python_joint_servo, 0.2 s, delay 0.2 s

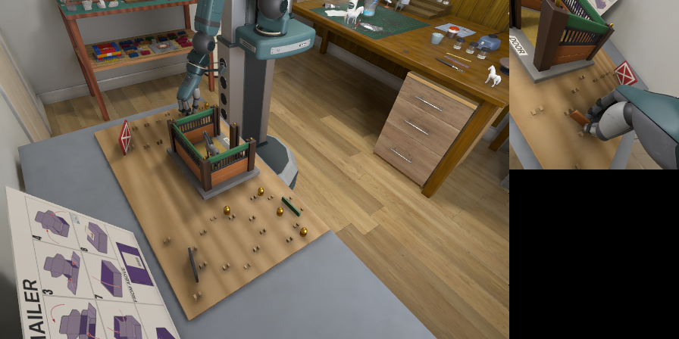R joints 74 32 128 -11 0, 202 -433 36, -3 11 -99, 28 -95 -12, 1, tips 15 39 124, 24 55 126, 7 56 125. Torso joints 607. Base. Camera 1055 -785 653, -56 43 -70, 56 83 6
arm.servo_j([1.287, 0.565, 2.236, -0.186, -0.001])
arm.gripper.move(0.001)
arm.move_thumb(0.015, 0.039, 0.124)
arm.move_index(0.024, 0.055, 0.126)
arm.move_middle(0.007, 0.056, 0.125)
torso.move(0.607)
base.move(0.000, 0.000, 0.000)

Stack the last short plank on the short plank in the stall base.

arm.servo_j([1.343, 0.352, 2.288, -0.032, 0.008])
arm.gripper.move(0.000)
arm.move_thumb(0.018, 0.059, 0.117)
arm.move_index(0.021, 0.043, 0.121)
arm.move_middle(0.005, 0.046, 0.121)
